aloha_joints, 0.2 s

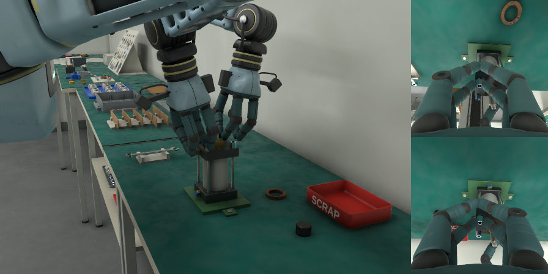R joints 110 30 -108 129 86 -74 6, 363 -55 127, 22 1 -97, -5 100 0, 0, tips 18 -7 128, 19 4 127, -19 11 130, -19 -10 130. L joints 105 9 -111 76 -59 82 -27, 453 -1 127, -23 -1 -97, 5 -100 0, 0, tips 19 7 128, 19 -6 128, -19 -11 130, -19 11 130. Torso joints 658. Base. Camera 120 -714 359, 35 89 -29, 93 -36 -1
[1.826, 0.155, -1.931, 1.328, -1.034, 1.434, -0.476, 0.00, 0.019, 0.007, 0.128, 0.019, -0.006, 0.128, -0.019, -0.011, 0.130, -0.019, 0.011, 0.130, 1.926, 0.530, -1.884, 2.257, 1.497, -1.300, 0.098, 0.00, 0.018, -0.007, 0.128, 0.019, 0.004, 0.127, -0.019, 0.011, 0.130, -0.019, -0.010, 0.130, 0.658, 0.000, 0.000, 0.000]

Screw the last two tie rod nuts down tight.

[1.808, 0.085, -1.910, 1.267, -1.078, 1.508, -0.775, 0.00, 0.019, -0.009, 0.119, 0.019, 0.017, 0.113, -0.019, 0.018, 0.112, -0.019, -0.019, 0.111, 1.922, 0.440, -1.869, 2.191, 1.540, -1.368, 0.439, 0.00, 0.018, 0.009, 0.118, 0.019, -0.020, 0.110, -0.019, -0.021, 0.108, -0.019, 0.021, 0.109, 0.657, 0.000, 0.000, 0.000]
